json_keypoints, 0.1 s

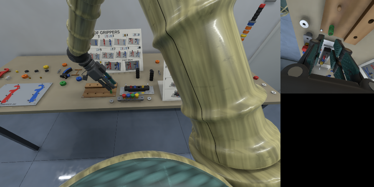R 653 -2 74, -12 -48 -87, 97 -25 0, 26. Base. Head -17 46. Camera 127 -24 512, 66 -20 -72, -29 -96 0
{"arm": {"points": [667.3, 56.0, 177.8, 630.4, 4.0, 73.5, 675.2, -7.4, 73.7]}, "base": [0.0, 0.0, 0.000], "head": [-0.299, 0.801]}

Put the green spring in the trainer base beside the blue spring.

{"arm": {"points": [667.7, 55.6, 162.4, 631.0, 3.7, 58.1, 675.8, -7.8, 58.3]}, "base": [-0.2, 0.0, 0.000]}
